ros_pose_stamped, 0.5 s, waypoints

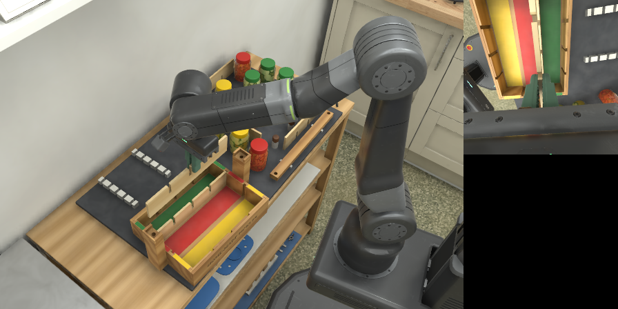R 497 97 218, 2 0 -100, 96 -26 2, 5. Base. Camera 158 679 1056, 25 -59 -77, -91 -42 3
pose: {position: {x: 0.4968, y: 0.0972, z: 0.2181}, orientation: {x: 0.795, y: 0.606, z: 0.006, w: 0.006}}
gripper: {position: 0.0049}
base: {forward: 0.0000, left: 0.0000, turn_left: 0.000}

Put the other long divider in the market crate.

pose: {position: {x: 0.4353, y: 0.1105, z: 0.1574}, orientation: {x: 0.800, y: 0.600, z: 0.000, w: 0.002}}
gripper: {position: 0.0000}
base: {forward: -0.0001, left: 0.0002, turn_left: 0.000}
